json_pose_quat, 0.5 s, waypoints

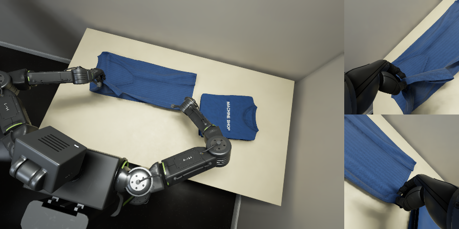R 505 -305 76, -20 0 -98, 98 -2 -20, 0, tips 15 36 102, 18 49 105, 3 48 105, -11 43 102, -23 45 92. L 501 191 165, -12 0 -99, -99 1 12, 0, tips 14 -39 102, 21 -49 106, 3 -44 104, -11 -41 102, -23 -43 92. Base. Camera 144 -288 1156, 26 4 -96, 26 -97 3
{"right": {"position": [0.505, -0.305, 0.076], "rotation": [0.071, -0.709, -0.697, 0.075], "gripper": 0.000, "thumb": [0.015, 0.036, 0.102], "index": [0.018, 0.049, 0.105], "middle": [0.003, 0.048, 0.105], "ring": [-0.011, 0.043, 0.102], "little": [-0.023, 0.045, 0.092]}, "left": {"position": [0.501, 0.191, 0.165], "rotation": [0.043, 0.701, -0.710, -0.045], "gripper": 0.000, "thumb": [0.014, -0.039, 0.102], "index": [0.021, -0.049, 0.106], "middle": [0.003, -0.044, 0.104], "ring": [-0.011, -0.041, 0.102], "little": [-0.023, -0.043, 0.092]}, "base": [0.000, 0.000, 0.000]}

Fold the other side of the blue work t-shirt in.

{"right": {"position": [0.527, -0.306, 0.066], "rotation": [0.112, -0.704, -0.692, 0.113], "thumb": [0.016, 0.052, 0.094], "index": [0.017, 0.036, 0.100], "middle": [0.004, 0.042, 0.102]}, "left": {"position": [0.598, 0.191, 0.134], "rotation": [0.062, 0.700, -0.709, -0.064], "thumb": [0.015, -0.055, 0.094], "index": [0.016, -0.033, 0.100], "middle": [0.004, -0.041, 0.102], "ring": [-0.011, -0.040, 0.102], "little": [-0.023, -0.042, 0.092]}}
